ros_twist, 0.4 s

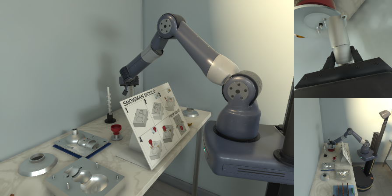R 604 -429 221, 21 -85 -48, 97 26 -4, 48. Base. Camera 256 715 504, 19 -94 -29, -98 -20 0

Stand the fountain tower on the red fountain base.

twist: {linear: {x: 0.000, y: -0.002, z: -0.003}, angular: {x: 0.01, y: -0.08, z: -0.03}}
gripper: {position: 0.038}
cmd_vel: {linear: {x: 0.000, y: 0.000}, angular: {z: 0.000}}
